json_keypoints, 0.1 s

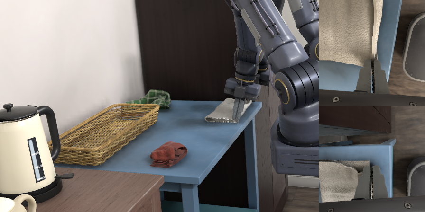R 337 -354 805, 25 -15 -96, -97 -4 -25, 3. L 336 -132 805, 26 3 -97, -97 1 -26, 2. Base. Camera -159 1558 1337, 41 -88 -26, -91 -39 -10
{"right": {"points": [306.2, -336.5, 920.1, 347.6, -353.6, 808.2, 325.8, -354.6, 802.6]}, "left": {"points": [305.4, -134.9, 920.5, 325.4, -131.7, 801.7, 347.1, -132.0, 807.4]}, "base": [0.0, 0.0, 0.000]}

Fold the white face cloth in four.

{"right": {"points": [305.9, -337.0, 919.8, 357.3, -353.9, 810.7, 317.3, -355.6, 800.0]}, "left": {"points": [305.3, -135.5, 920.7, 315.5, -132.0, 799.3, 356.5, -132.5, 810.2]}, "base": [0.0, -0.2, 0.000]}
